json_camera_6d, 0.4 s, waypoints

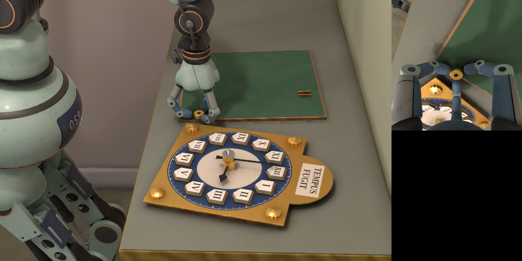R 8 -33 1384, 4 82 58, 100 -7 3, 31, tips 0 -23 133, 20 12 133, -21 12 133. Base. Camera 781, -5 -82 -57
{"arm": {"position": [0.008, -0.033, 1.384], "rotation": [-0.068, -0.573, 0.817, 0.997, -0.073, 0.032], "gripper": 0.031, "thumb": [0.000, -0.023, 0.133], "index": [0.020, 0.012, 0.133], "middle": [-0.021, 0.012, 0.133]}, "base": [0.000, 0.000, 0.000]}

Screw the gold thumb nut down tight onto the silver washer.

{"arm": {"position": [0.008, -0.032, 1.385], "rotation": [-0.069, -0.572, 0.817, 0.997, -0.075, 0.031], "gripper": 0.021, "thumb": [0.000, -0.017, 0.133], "index": [0.015, 0.010, 0.133], "middle": [-0.016, 0.010, 0.133]}, "base": [0.000, 0.000, 0.000]}
